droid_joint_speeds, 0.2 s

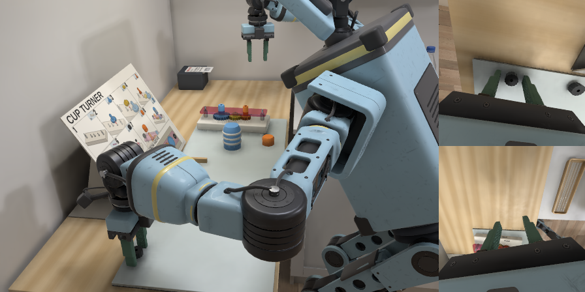R joints 137 52 -84 96 -78 107 -80, 515 -300 1039, 1 0 -100, -79 -61 -1, 45. L joints 137 102 -104 108 87 -92 25, 346 580 871, 1 0 -100, 32 -95 0, 46. Torso joints 353. Base. Camera -178 1049 1452, 49 -75 -45, -85 -53 -5

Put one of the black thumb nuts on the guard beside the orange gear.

[0.00, 0.00, 0.00, 0.00, 0.00, 0.00, 0.00, 0.59, 0.00, 0.00, 0.00, -0.01, 0.02, 0.01, -0.02, 0.87, 0.000, 0.000, 0.000, 0.00]
